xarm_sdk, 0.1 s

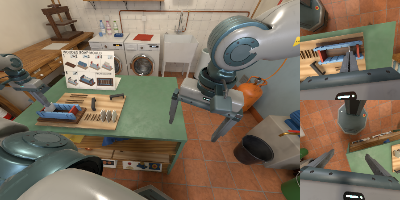R 362 12 1118, 0 0 -100, 0 100 0, 128. L 227 793 964, 0 0 -100, -41 91 0, 3. Camera 125 42 1438, 63 34 -70, 47 -88 0
right.set_servo_cartesian([362.1, 12.4, 1117.8, -179.9, -0.1, 180.0])
right.set_gripper_position(850)
left.set_servo_cartesian([227.3, 793.2, 964.3, 179.9, -0.2, -155.9])
left.set_gripper_position(19)

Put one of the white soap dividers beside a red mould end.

right.set_servo_cartesian([361.8, 12.4, 1117.9, -179.9, -0.1, 180.0])
left.set_servo_cartesian([227.4, 793.8, 956.9, 179.9, -0.2, -156.0])
left.set_gripper_position(0)
